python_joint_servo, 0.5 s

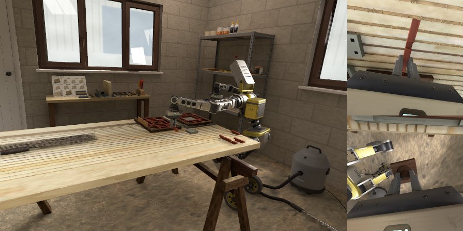R joints 100 8 -79 106 -77 99 10, 311 40 877, 0 0 -100, 100 0 0, 24. L joints 92 97 -82 57 -96 98 118, 240 719 819, 0 0 -100, 37 93 0, 13. Torso joints 232. Base. Camera -820 1855 1312, 66 -71 -25, -72 -69 6
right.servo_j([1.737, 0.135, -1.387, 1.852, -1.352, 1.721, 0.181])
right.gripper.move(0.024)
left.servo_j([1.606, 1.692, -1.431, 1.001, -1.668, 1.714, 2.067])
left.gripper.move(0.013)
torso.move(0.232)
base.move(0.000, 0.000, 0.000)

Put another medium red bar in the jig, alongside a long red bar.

right.servo_j([1.741, 0.135, -1.382, 1.850, -1.347, 1.724, 0.181])
right.gripper.move(0.000)
left.servo_j([1.637, 1.720, -1.427, 1.450, -1.605, 1.776, 2.121])
left.gripper.move(0.000)
torso.move(0.230)
